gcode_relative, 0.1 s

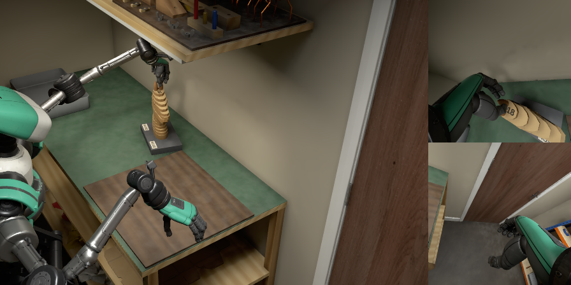R 524 -362 278, 1 0 -100, 98 -21 1, 61, tips 15 9 124, 21 85 126, 4 85 125, -12 86 122, -28 88 109. L 622 532 285, 1 0 -100, -58 -81 -1, 18, tips 16 -31 124, 24 -63 125, 7 -64 125, -10 -41 63, -21 -39 56. Base. Camera 318 -1337 1248, 23 80 -56, 97 -26 3

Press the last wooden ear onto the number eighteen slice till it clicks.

T1 G91 G1 X0.0 Y0.0 Z0.0 A0.0 B0.0 C0.0 S62.1
T2 G91 G1 X0.0 Y0.0 Z0.0 A0.0 B0.0 C0.0 S8.7
T2 M100 (thumb) -0.1 -1.9 -0.4
T2 M100 (index) 0.1 1.3 -0.2
T2 M100 (middle) 0.0 1.3 -0.1
